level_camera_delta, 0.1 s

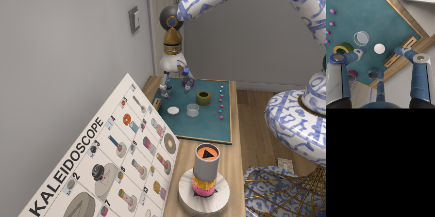R 17 418 657, 0 100 -1, -99 0 11, 73, tips 0 -45 146, 39 22 146, -39 22 146. Base. Camera 1364, -3 61 79, 100 5 0

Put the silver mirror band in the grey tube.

R490517552501500500501t500500500i501500500m500500500 B500500500
